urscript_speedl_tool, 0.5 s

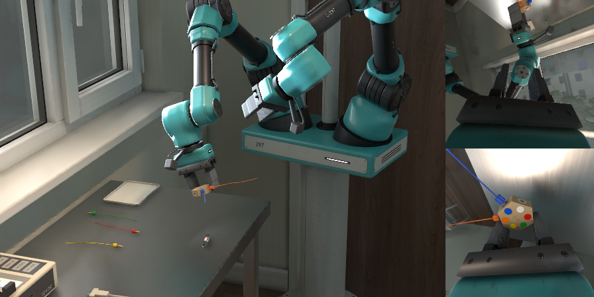R -64 750 1800, 31 93 -20, -88 36 31, 45. L 67 525 1729, -63 65 43, -74 -36 -56, 38. Camera 1611, -1 34 94, 100 2 0

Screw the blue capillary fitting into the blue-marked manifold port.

speedl(in_tool([0.004, 0.002, 0.042, -0.35, 0.01, 0.92]), a=5) # right
rq_move(161) # right
speedl(in_tool([0.000, 0.000, 0.000, 0.00, 0.00, 0.00]), a=5) # left
rq_move(152) # left
